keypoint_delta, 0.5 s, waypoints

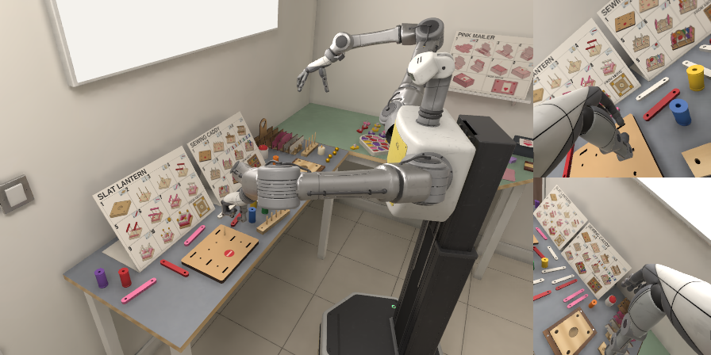R 220 503 1583, 0 100 0, -99 0 16, 104, tips 9 -10 133, 25 112 135, 7 113 135, -11 113 131. L -103 835 1060, -3 100 2, 86 4 -51, 6, tips 17 -34 122, 19 -67 123, 7 -47 80, -11 -43 71. Base. Camera 1720, 1 52 85, 100 -2 0

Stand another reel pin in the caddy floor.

R500500500500501501500501501 L614508552504498498512500493t500501500i501501500m500500500r500500500 B500500500
